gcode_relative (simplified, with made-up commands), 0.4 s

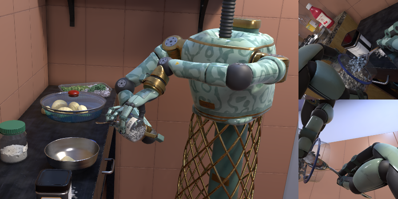R 462 -118 166, 99 13 2, 3 -37 93, 0, tips 14 35 104, 18 45 106, 4 46 104. L 457 -45 170, 18 0 -98, -98 -2 -18, 61, tips 13 -9 104, 18 -82 105, 3 -82 105. Camera 1154 561 559, -74 -59 -31, -63 77 6

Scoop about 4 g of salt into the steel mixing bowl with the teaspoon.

T1 G91 G1 X1.0 Y-26.0 Z0.6 A-1.1 B0.3 C-0.5 S0.0
T2 G91 G1 X0.3 Y0.9 Z-1.1 A-2.1 B-0.1 C0.0 S45.6
